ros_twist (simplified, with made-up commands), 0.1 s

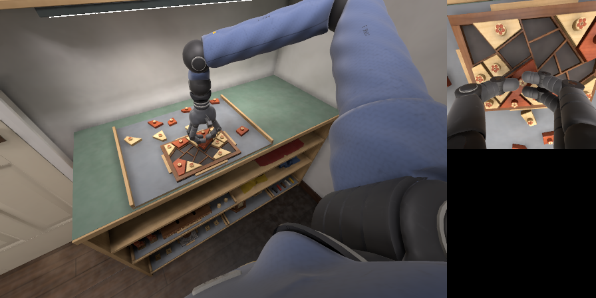R 665 -268 890, 1 1 -100, 15 99 1, 4, tips 0 -15 158, 15 10 160, -15 12 161. Base. Camera 125 -47 1435, 59 -35 -73, -51 -86 0

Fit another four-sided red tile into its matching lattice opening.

twist: {linear: {x: 0.003, y: 0.003, z: -0.021}, angular: {x: -0.02, y: -0.04, z: 0.00}}
gripper: {position: 0.000}
thumb: {thumb_x: 0.000, thumb_y: 0.000, thumb_z: 0.000}
index: {index_x: 0.000, index_y: 0.000, index_z: 0.000}
middle: {middle_x: 0.000, middle_y: 0.000, middle_z: 0.000}
cmd_vel: {linear: {x: 0.000, y: 0.000}, angular: {z: 0.00}}
